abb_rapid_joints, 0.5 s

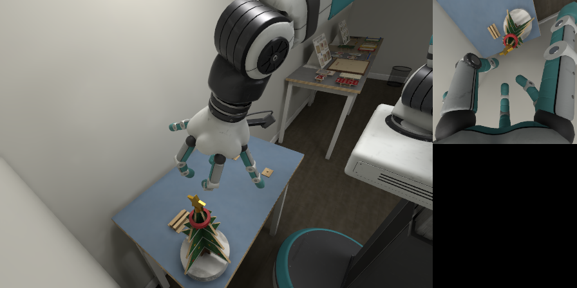R joints -64 20 97 -18 51 -28, 372 507 415, 32 9 -94, -22 98 2, 46, tips 0 -31 147, 108 -35 134, 18 25 147, -18 25 147, -113 -37 129. Torso joints 798. Camera 150 705 702, 55 -58 -61, -75 -66 -5
MoveAbsJ [-64.3,19.9,97.3,-18.3,51.1,-28.0], vmax, fine, tool0;
g_MoveTo 46.4;
Set_thumb [0.0,-31.5,146.6];
Set_index [108.0,-35.2,133.6];
Set_middle [18.2,25.1,146.6];
Set_ring [-18.3,25.2,146.9];
Set_little [-112.9,-36.8,129.0];
Set_torso [798.3];

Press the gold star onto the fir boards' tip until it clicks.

Stop;
